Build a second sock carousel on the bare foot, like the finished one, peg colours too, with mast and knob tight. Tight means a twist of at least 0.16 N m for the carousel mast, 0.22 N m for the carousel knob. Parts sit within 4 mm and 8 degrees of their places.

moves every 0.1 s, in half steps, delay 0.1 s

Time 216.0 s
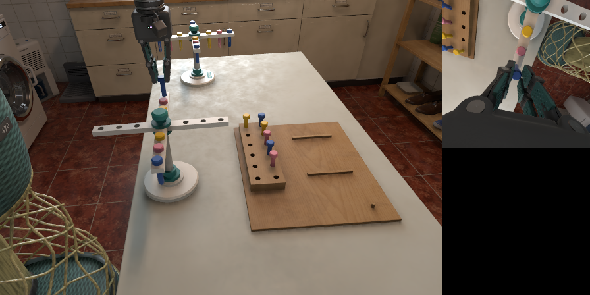C538 R463585430500600500400500490017e428458337

R500534500500500500500e513510514
R500534500e511510515
R500534500
R500532500
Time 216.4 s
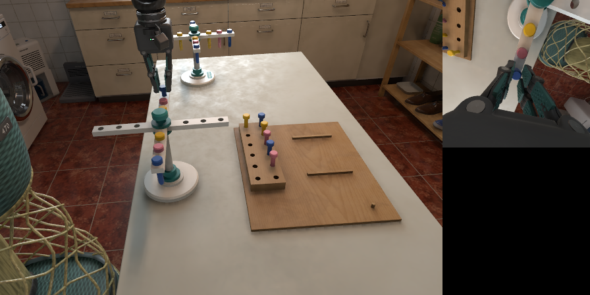C538 R463592430500600500401500490017e431461339

R500526500e496500525
R500512500e485492525
R500502500500500500513e482490517
R500502500
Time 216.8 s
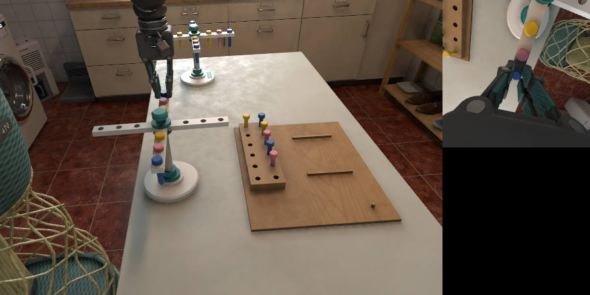C538 R463595430500600500400500490019e429460344

hold
hold
hold
hold
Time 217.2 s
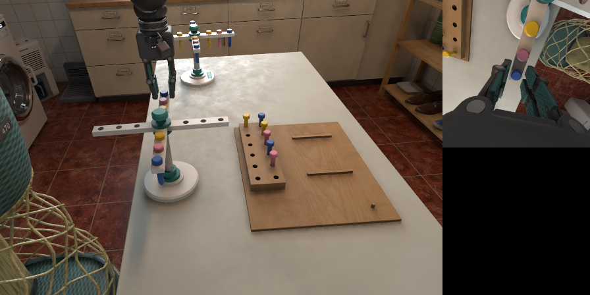C538 R463595430500600500401500490030e429460344

hold
R500480500
R506462503
R529460511e503500489
R555474519e523516500
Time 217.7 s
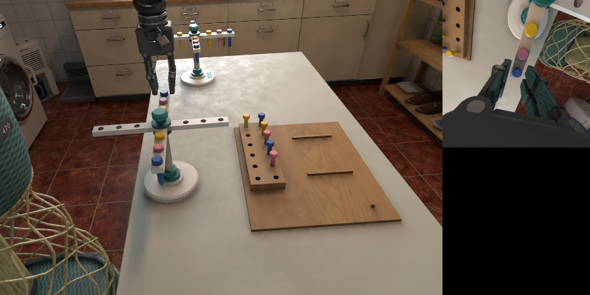C538 R465590430500600500401500490030e428459342

R581500527e542532517
R593522532500502500500e553544532
R596538534499504498500e560554539
R594548534e560558544
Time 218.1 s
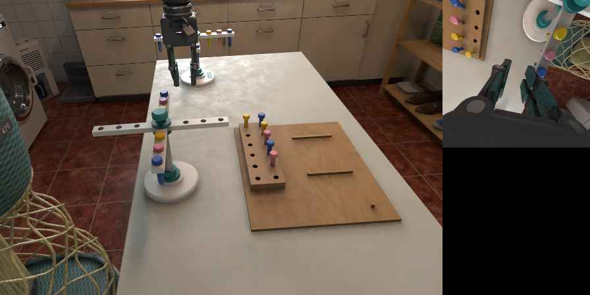C538 R483591436499600500400499491030e439468348

R592554530e557560543
R589558529502502499500e555564542
R584560530e553568539
R578562526e548568539
